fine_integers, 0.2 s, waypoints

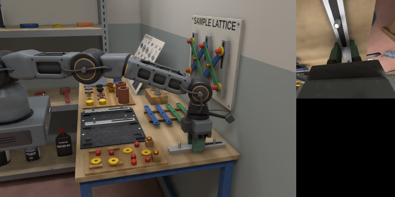R 646 -273 15, 0 0 -100, -6 -100 0, 25. Base. Camera 298 -921 440, 26 90 -34, 96 -28 0
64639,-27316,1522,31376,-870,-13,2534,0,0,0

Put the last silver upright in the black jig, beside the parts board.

64544,-27308,3461,31378,-871,-11,34,1,0,3
